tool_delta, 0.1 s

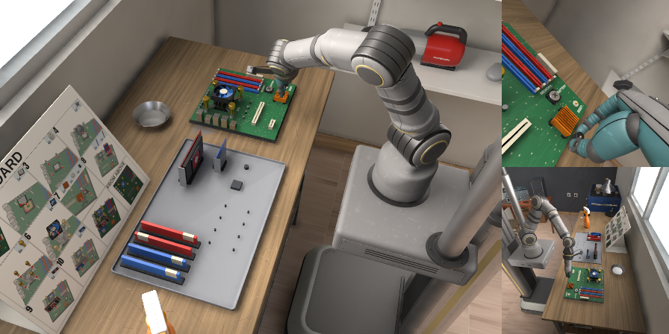R 115 846 1006, 0 100 -1, 31 1 95, 1, tips 13 31 104, 13 51 105, 5 37 57. Base. Camera 926, 2 76 65, 100 -3 0

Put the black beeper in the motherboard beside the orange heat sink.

R509575514499501500499t500506498i501495499m500500501 B500500500
